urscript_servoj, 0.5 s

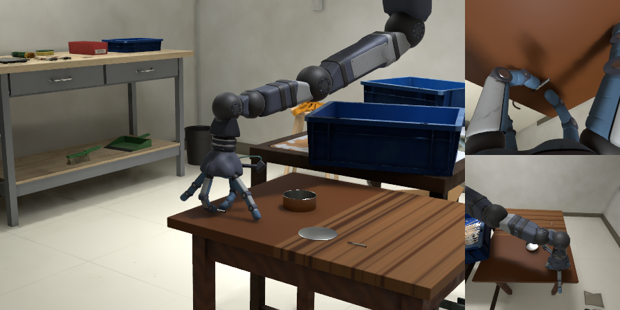R joints 20 62 28 -7 -83 -12, 577 -196 1, 11 -2 -99, 99 -1 11, 18, tips 0 -17 133, 114 0 129, 0 17 132, -111 0 132. Torso joints 190. Base. Camera 1733 753 484, -77 -60 -22, -62 79 0
servoj([0.3484, 1.0774, 0.4843, -0.1243, -1.4442, -0.2171])
rq_move(225)
set_thumb([0.000, -0.017, 0.133])
set_index([0.114, 0.000, 0.129])
set_middle([0.000, 0.017, 0.132])
set_ring([-0.111, 0.000, 0.132])
set_torso([0.190])
set_base([0.000, 0.000, 0.0000])

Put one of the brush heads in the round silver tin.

servoj([0.3459, 1.0820, 0.4580, -0.1039, -1.4224, -0.2351])
set_thumb([0.000, -0.016, 0.133])
set_middle([0.000, 0.015, 0.132])
set_ring([-0.114, 0.000, 0.129])
